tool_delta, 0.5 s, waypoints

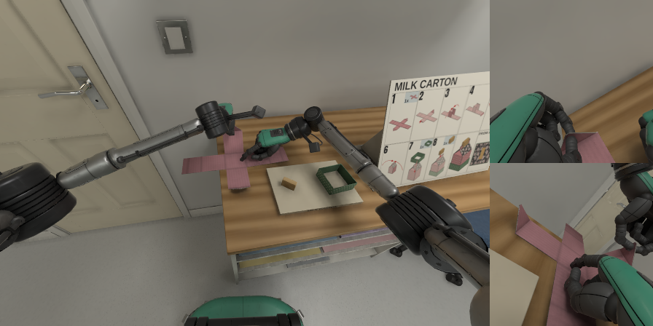R 52 460 431, -30 95 0, -95 -30 -5, 0, tips 32 78 94, 29 110 121, 5 40 64, -10 38 59, -22 37 55. L -43 366 484, 13 93 34, 13 32 -94, 0, tips 18 -39 106, 20 -51 108, 6 -44 67, -9 -40 59, -21 -39 54. Base. Head -2 41. Camera 449, 0 74 67, 100 0 0

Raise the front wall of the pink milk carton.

R499496507504500501500t500499501i498487504m500500500r500500500l500500500 L505545481536516509501t501493496i501508495m500500497r499499498l500499499 B500500500 E499500
